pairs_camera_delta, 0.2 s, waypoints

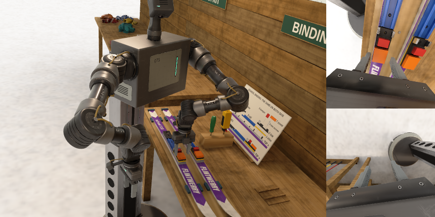R -137 335 1305, -8 90 44, -50 -42 76, 58. L 99 230 1656, -7 89 44, 96 -6 28, 55. Base. Camera 1836, 8 -90 -44

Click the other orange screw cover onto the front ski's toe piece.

R: position x=+0 y=+0 z=+0 | L: position x=+3 y=-40 z=-20 | base forward=+0 left=+0 turn_left=+0.0
